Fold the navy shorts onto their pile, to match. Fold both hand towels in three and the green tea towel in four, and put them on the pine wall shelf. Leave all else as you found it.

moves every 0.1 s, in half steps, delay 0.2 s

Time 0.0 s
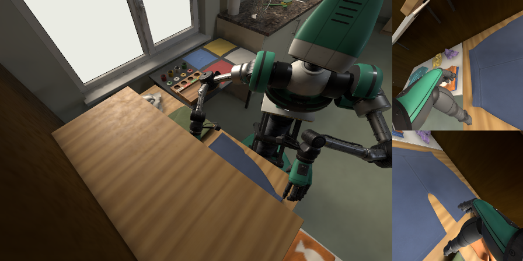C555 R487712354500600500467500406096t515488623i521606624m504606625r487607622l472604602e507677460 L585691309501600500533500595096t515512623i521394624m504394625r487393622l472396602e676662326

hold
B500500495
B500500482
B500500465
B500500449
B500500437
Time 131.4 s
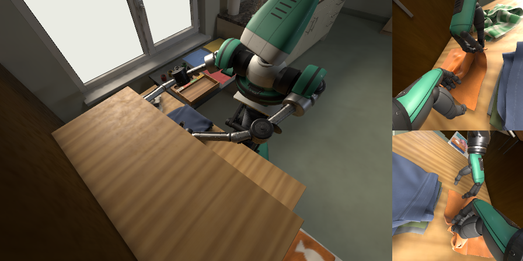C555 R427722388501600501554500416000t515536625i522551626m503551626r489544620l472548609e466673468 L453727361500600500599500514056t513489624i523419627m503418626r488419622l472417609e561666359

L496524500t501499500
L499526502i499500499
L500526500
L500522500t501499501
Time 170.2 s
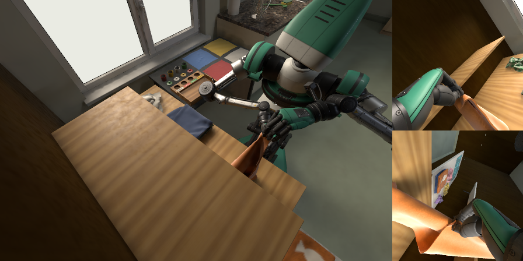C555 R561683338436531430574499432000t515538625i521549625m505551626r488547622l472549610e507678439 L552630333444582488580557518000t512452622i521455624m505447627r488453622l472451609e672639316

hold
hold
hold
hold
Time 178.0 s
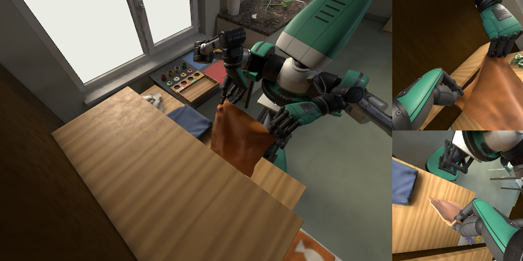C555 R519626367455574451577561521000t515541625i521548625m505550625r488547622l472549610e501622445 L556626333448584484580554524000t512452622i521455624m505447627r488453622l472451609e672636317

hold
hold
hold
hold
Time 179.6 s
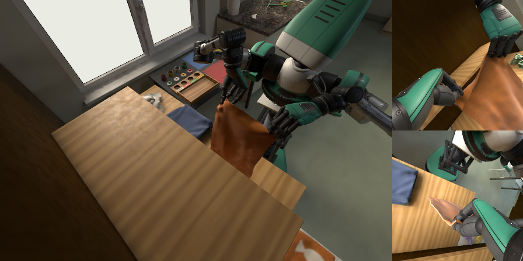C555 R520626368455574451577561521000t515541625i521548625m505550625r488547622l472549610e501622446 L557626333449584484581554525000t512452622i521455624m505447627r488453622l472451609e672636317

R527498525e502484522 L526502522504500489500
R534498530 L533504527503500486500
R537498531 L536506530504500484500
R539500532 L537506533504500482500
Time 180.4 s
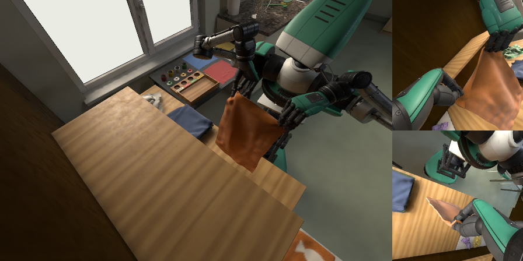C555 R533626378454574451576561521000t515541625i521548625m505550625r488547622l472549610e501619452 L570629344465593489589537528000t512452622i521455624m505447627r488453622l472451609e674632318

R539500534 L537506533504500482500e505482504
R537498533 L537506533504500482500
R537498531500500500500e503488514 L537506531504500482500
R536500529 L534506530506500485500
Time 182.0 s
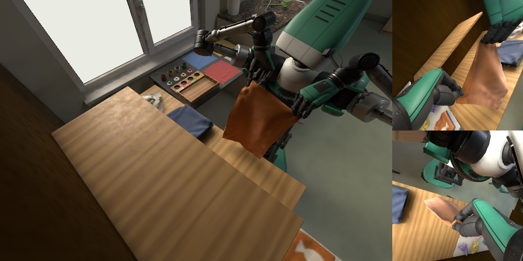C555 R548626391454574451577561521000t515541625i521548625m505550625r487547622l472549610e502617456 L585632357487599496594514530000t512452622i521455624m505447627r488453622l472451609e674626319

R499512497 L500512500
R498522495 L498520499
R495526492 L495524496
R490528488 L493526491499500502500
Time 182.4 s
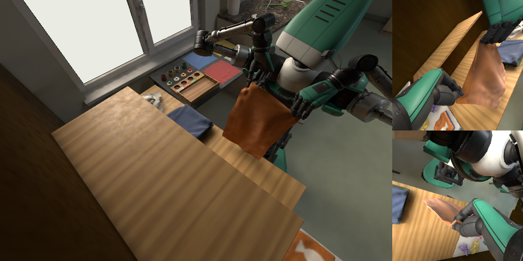C555 R548630391454574451577561521000t515541625i521548625m505550625r487547622l472549610e501618456 L585635357487599496595514530000t512452622i521455624m505447627r488453622l472451609e675628319

R483524483 L488522487499500504500
R479518477 L481516478498500506500
R474514471 L474514471497500507500
R471514468e497508497 L471514468499500508500
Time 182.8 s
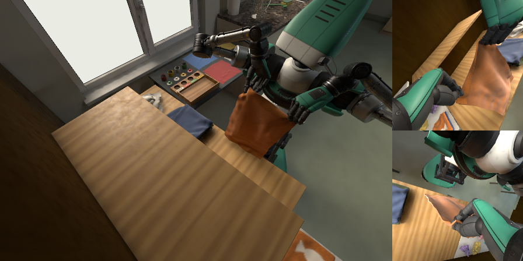C555 R545634387454574451577561521000t515541625i521548625m505550625r487547622l472549610e500621456 L583638354485599495594516529000t512452622i521455624m505447627r488453622l472451609e676631319

R471514468 L471516468499500508500
R474516473 L474518471497500507500
R478520475497498501500 L478520475497500507500
R479522477 L479524475497500507500
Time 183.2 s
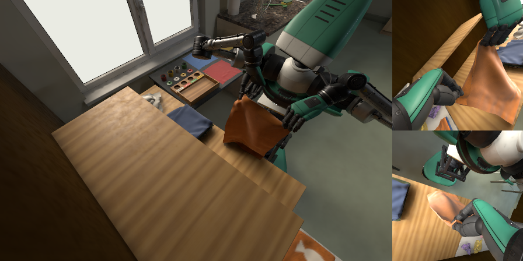C555 R539637381454574451577561521000t515541625i521548625m505550625r487547622l472549610e500623455 L577642347480598494593521529000t512452622i521455624m505447627r488453622l472451609e677634318

R479524477497500503500 L479524475497500507500
R481528478497500503500 L479528477497500507500
R481530478497500503500 L480530480497500507500
R484528481 L484530481498500506500
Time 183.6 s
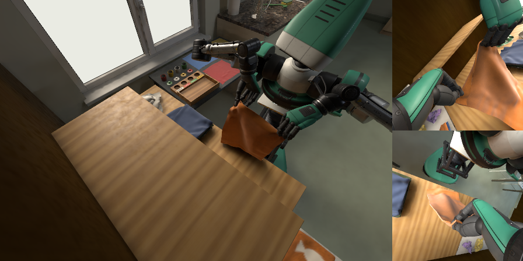C555 R534643375453572449575563520000t515541625i521549625m505550625r487547622l472549610e499626455 L572648342474596492592527528000t512452622i521455624m505447627r488453622l472451609e678638318

R486526486497500501500 L487526484498500506500
R489520489 L490520488
R492514493497500501500 L492514493500500504500
R497506497
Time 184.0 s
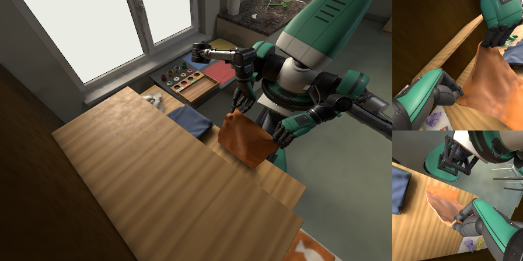C555 R531648373452571448575563519000t515541625i521549625m505550625r487547622l472549610e498629455 L569652339472595491591530528000t512452622i521456624m505447627r488453622l472451609e680641319

hold
hold
hold
hold
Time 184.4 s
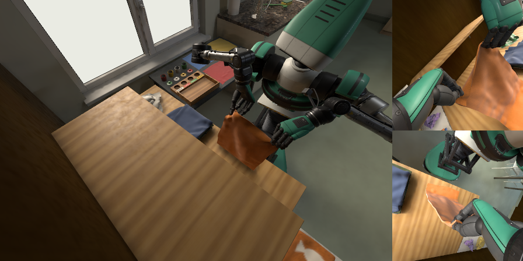C555 R531649372452571448575564518000t515541625i521549625m505550625r487547622l472549610e498629455 L568653339470595491591531528000t512452622i521456624m505447627r488453622l472451609e680641319

L500500500
hold
hold
hold
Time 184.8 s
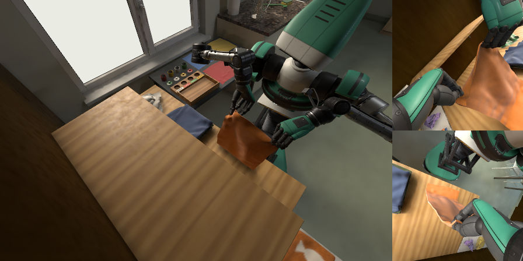C555 R531649372452571448575564518000t515541625i521549625m505550625r487547622l472549610e498629455 L568653338470595491591531528000t512452622i521456624m505447627r488453622l472451609e680641319

hold
hold
hold
R497506497499500502500 L498506495
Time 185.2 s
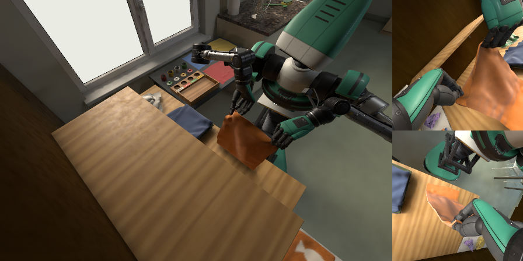C555 R531649372452571448575564518000t515541625i521549625m505550625r487547622l472549610e498629455 L568653338470595491591531528000t512452622i521456624m505447627r488453622l472451609e680641319

R491514490e499500502 L491514490499500502500
R485524484497498503500 L485524484
R481530478497498503500 L479530477499500504500e498510499
R476538474496500505500 L474536471498500506500e500510500
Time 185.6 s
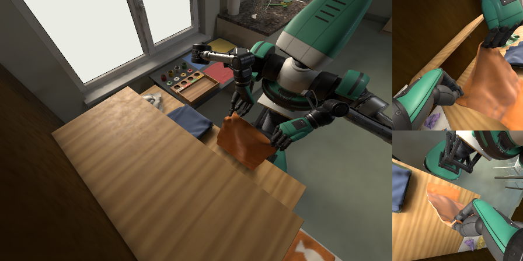C555 R529651370451570447574565518000t515541625i521549625m505550625r487547622l472549610e498630455 L567656337470595491591532528000t512452622i521456624m505447627r488453622l472451609e680643319

R473542469494500504500 L473542469498500506500
R471544468494500504500 L471544468498500506500i497521488
R471546468494498504500 L470544467498498506500
R470544467493498506500 L470544467498498506500
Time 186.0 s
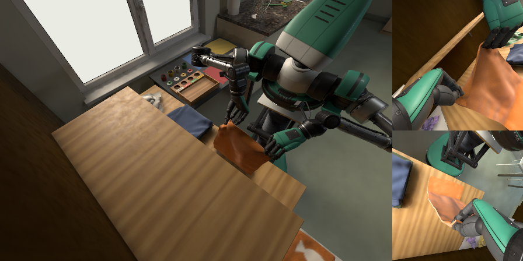C555 R523660364449567445572568516000t515541625i521549625m505551625r487547622l472549610e497634455 L561664330467594490590535527000t512452622i521455624m505447627r488453622l472451609e679646318

R471546468495500507500 L470546467498500506500
R471544468496500505500 L470546465498500506500
R471544468494500504500 L471546468498500506500
R469544469494500504500e499514497 L471544468497500507500
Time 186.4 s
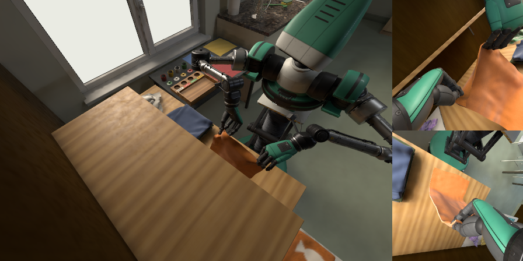C555 R517669357447563443569571514000t515541625i521549625m505551625r487547622l472549610e497638453 L555674324464592488588538527000t512452622i521455624m505447627r488453622l472451609e677650318

R471544470493500506500e500512496 L470544467497500507500
R471544468493498506500 L470544467500500506500
R471546468494498504500 L470544467500500506500
R471546468494500504500 L471544468498498506500
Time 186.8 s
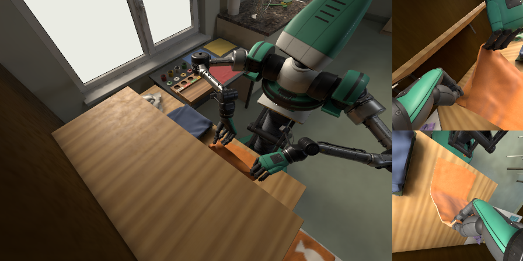C555 R511678350445558441567574511000t515541625i521549625m505551625r487547622l472549610e497641452 L549683317460591487587542527000t512452622i521455624m505447627r488453622l472451609e673655317

R471546468494500504500 L471544468498498506500
R471544468493500506500 L470544467497500507500
R470544467493500506500 L470544465497500507500
R471544468493500506500 L470544467497500507500e477520500
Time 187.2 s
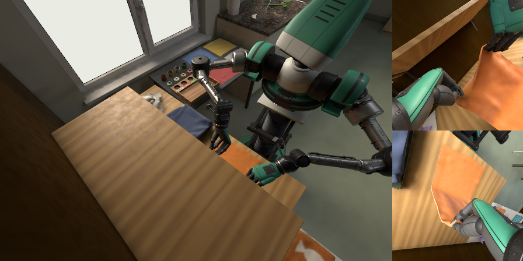C555 R504687344443554438564576508000t515542625i521549625m505551625r488547622l472549610e497646449 L542692310456589486585546527000t512452622i521455624m505447627r488453622l472451609e669660317

R470544467494500504500 L470544467498500506500
R470544467494500504500 L470544467498500506500
R470546467 L471544468498500506500
R471546468497498503500e506512479 L472544466498498506500
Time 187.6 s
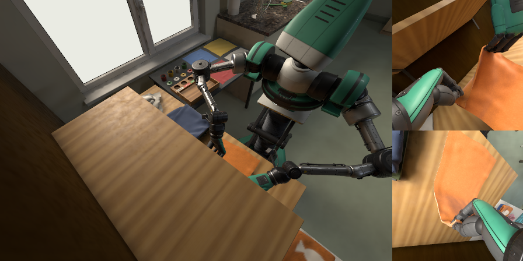C555 R498696337441550437562579505000t515542624i521549625m505551625r488547622l472549610e498650445 L536701303453587485583550525000t512452622i521455624m505447627r488453622l472451609e663664317

R471544468497498503500 L472544466498498506500
R474538471497500503500 L473540471498500506500
R477534476 L476534474
R484526481497500501500 L482526480499500504500
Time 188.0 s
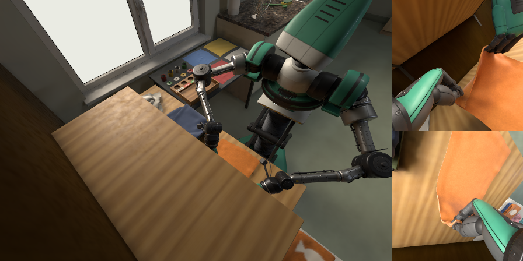C555 R492706330440548436560580504000t515542624i521549625m505551625r488547622l472549610e499653440 L530710296450585484581553525000t512452622i521455624m505447627r488453622l472451609e657670319

R488518487 L488516487
R494508493 L496508494
hold
hold
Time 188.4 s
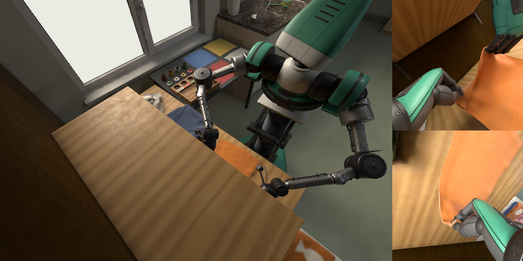C555 R489710327440547435560580503000t515542624i521549625m505551625r488547622l472549610e500655437 L527714293448584483580554525000t512450621i521456623m505447627r488453622l472451609e653672319

hold
hold
Lt503506503i500495502m499503498r500496500l500496500
hold
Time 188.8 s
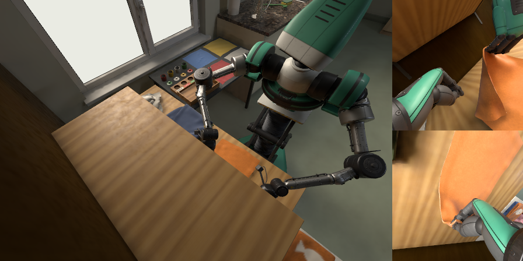C555 R489710327440547435560580503000t515542624i521549625m505551625r488547622l472549610e500655437 L527714293448584483580554525000t512450621i521456623m505447627r488453622l472451609e654672319

hold
Lt504497499i499502499m500505497
Lt504493497i500504498m500506496
Lt504495498i500503499m500505497
Lt504497498i501502499
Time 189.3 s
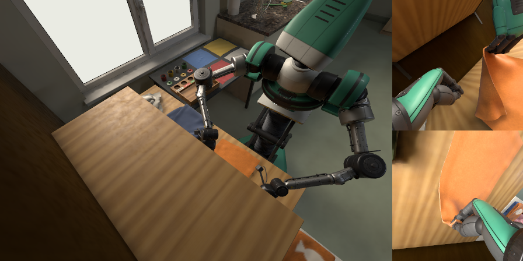C555 R489710327440547435560580503000t515542624i521549625m505551625r488547622l472549610e500655437 L527714293448584483580554525000t511452622i521452625m503447627r488449622l472447609e654672319

Lt503503500i501499500m501503498
Lt502506501i501497501m501502499
Lt502503501i501496501m500502499
Li501497501
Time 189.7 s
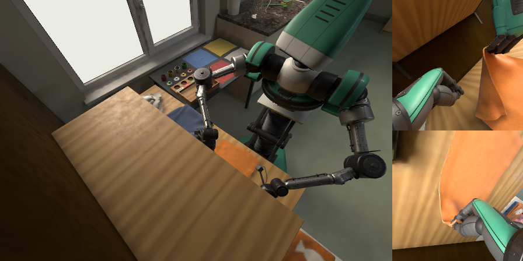C555 R489710327440547435560580503000t515542624i521549625m505551625r488547622l472549610e500655437 L527714293448584483580554525000t511453622i522454624m503447627r488449622l472447609e654672319

Li502498501
L500500506499498502500t502506501i501493502m500498500r500496500l499496501
L502500511499494502500t501518502i502482503m500487501r500487501l498487502
L507500522499492504500t501529502i501474502m499480501r500477500l499478501
L509500527498488506500t501526501i501477501m501480500r500483500
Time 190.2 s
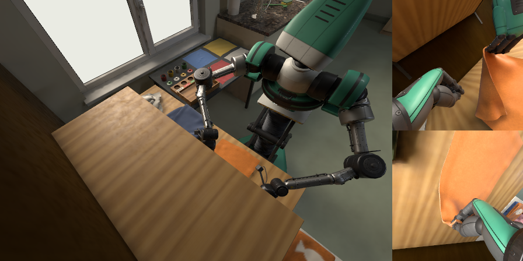C555 R489710327440547435560580503000t515542624i521549625m505551625r488547622l472549610e500655437 L527715294448584483580555525000t512456622i523450626m503446627r488447622l472445610e654675320

L511502534497484507500i500483499m501485498l501489499
L511502540497480507500i498492499r500492499l502492499
L509500540497480507500t501502500
L507500539496480509500i498499499r500495500l501496499
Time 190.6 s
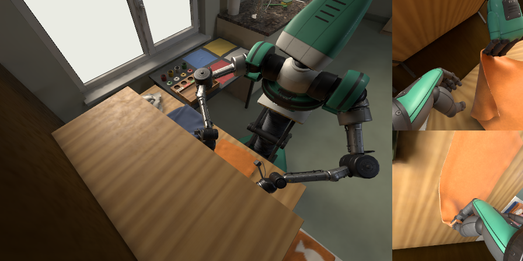C555 R489710327440547435560580503000t515542624i521549625m505551625r488547622l472549610e500655437 L529715300446581477575558532045t513484624i524424627m503424626r487428622l471425610e657686327

L504500536495478509500e496548539
L500502534495478509500e490544539
L497502531495480509500t501499501i499500500m501501500e483542539
L494504528495480507500
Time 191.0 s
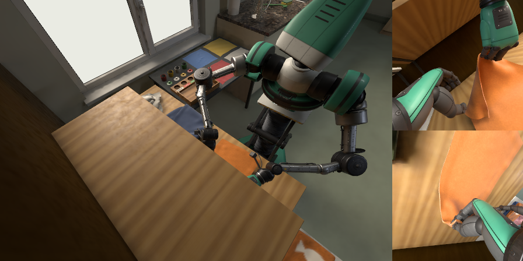C555 R489710327440547435560580503000t515542624i521549625m505551625r488547622l472549610e500655437 L530714307446577467566564540049t514485624i522422626m503421625r487422622l472420609e657696335

L492508527495480507500
L490512526493480506500
L491522524493480506500
L489524524493478506500
